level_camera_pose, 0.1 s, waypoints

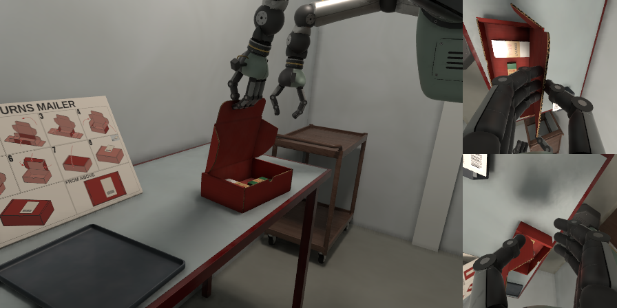R 201 182 1196, -7 99 -7, 99 6 -11, 43, tips 0 -31 145, 23 29 147, 0 29 147, -23 29 147. L 31 133 987, -25 94 21, -72 -33 61, 0, tips 0 12 145, 23 -4 146, 0 -4 146, -23 -4 146. Base. Camera 407, 2 28 96, 100 -6 0
R550545549493599493599506489043t500500500i500500500m500500500r500500500 L508533497475594521428467561000t500500500i500500500m500500500r500500500 B500500500

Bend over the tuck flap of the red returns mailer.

R542544551493599492600508501044t500501500i500501500 L510541495465589530432454557000t500486494i500506498m500506498r500506498
